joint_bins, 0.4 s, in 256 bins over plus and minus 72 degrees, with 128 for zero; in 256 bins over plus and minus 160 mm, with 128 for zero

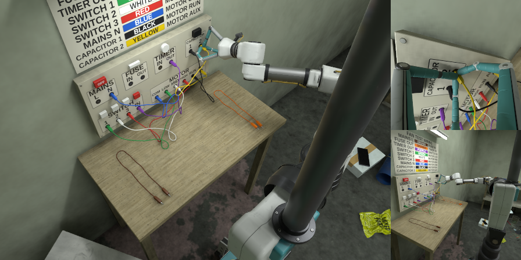R joints 80 79 -84 111 28 -30 -103, 755 -420 248, 92 9 -38, -39 21 -90, 4, tips 0 -1 161, 11 5 168, -11 5 168. Torso joints 287. Base. Camera -17 295 1036, 44 -41 -80, -66 -75 1

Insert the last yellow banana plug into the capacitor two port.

116 132 133 130 95 133 155 13 128 116 133 141 135 134 115 135 135 128 128 128 128
